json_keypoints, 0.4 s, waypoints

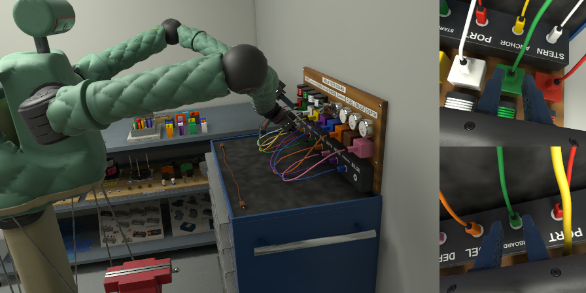R 928 -79 76, 69 -11 -72, 16 99 0, 25. L 950 56 170, 68 -11 -72, 16 99 0, 25. Camera 293 -1282 587, 22 90 -37, 96 -28 -10
{"right": {"points": [845.3, -65.9, 162.4, 923.9, -101.4, 76.0, 931.2, -57.2, 76.1]}, "left": {"points": [867.9, 70.0, 256.7, 953.4, 78.3, 170.0, 946.1, 34.0, 170.1]}}

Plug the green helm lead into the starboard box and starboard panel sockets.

{"right": {"points": [764.1, -62.8, 218.6, 837.9, -106.6, 131.8, 850.1, -63.5, 132.0]}, "left": {"points": [788.8, 90.5, 266.7, 873.3, 108.1, 180.4, 870.7, 63.4, 180.4]}}
